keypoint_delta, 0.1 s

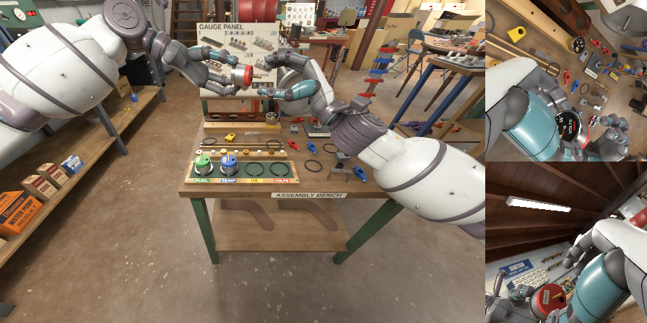R 66 148 480, -96 1 26, 23 -50 83, 70, tips 22 13 153, 30 103 154, 5 103 155. L -24 147 504, 96 2 -28, -11 -89 -44, 49, tips 21 -22 153, 31 -91 154, 6 -93 155. Base. Head 0 43. Camera 448, 0 68 73, 100 0 0

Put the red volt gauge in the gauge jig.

R500500500499503497501498504t500500500i500500500m500500500 L500500494503507515500482499t502478496i499514497m501509498 B500500500
